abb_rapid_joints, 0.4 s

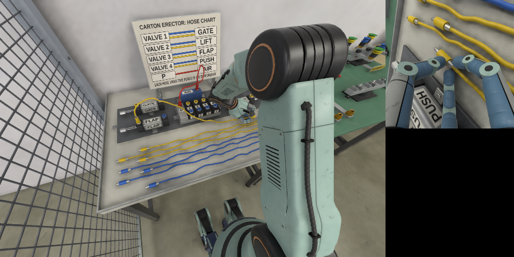R joints 5 25 105 -57 58 -46, 430 -227 17, -10 -72 -68, 10 68 -73, 14, tips 0 -15 147, 12 6 146, -14 6 146. Torso joints 161. Base. Head -17 53. Camera 52 188 553, 58 -18 -80, -29 -96 0
MoveAbsJ [5.5,25.1,105.4,-57.4,58.2,-46.3], vmax, fine, tool0;
g_MoveTo 13.5;
Set_thumb [0.0,-15.3,146.6];
Set_index [12.4,6.4,146.0];
Set_middle [-13.6,6.4,146.2];
Set_torso [160.8];
Set_base [0.0,0.0,0.0];
Set_head [-17.0,52.9];

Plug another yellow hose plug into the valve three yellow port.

MoveAbsJ [5.9,24.1,107.1,-59.1,56.5,-46.5], vmax, fine, tool0;
g_MoveTo 15.8;
Set_thumb [0.0,-15.2,146.6];
Set_index [14.4,9.4,148.0];
Set_middle [-12.6,9.4,147.2];
Set_base [-0.1,0.0,0.0];
